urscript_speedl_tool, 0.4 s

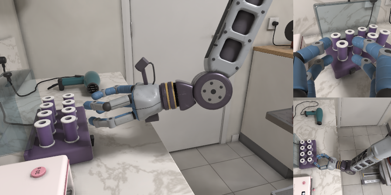R -118 195 432, -98 18 7, 7 0 100, 35, tips 18 -26 146, 18 25 146, -18 26 146, -18 -26 146. Camera 1146, -1 37 93, 100 2 0

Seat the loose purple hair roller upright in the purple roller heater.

speedl(in_tool([0.064, 0.000, -0.040, 0.00, 0.00, 0.00]), a=5)
rq_move(184)
set_thumb([0.000, 0.000, 0.000])
set_index([0.000, 0.000, 0.000])
set_middle([0.000, 0.000, 0.000])
set_ring([0.000, 0.000, 0.000])
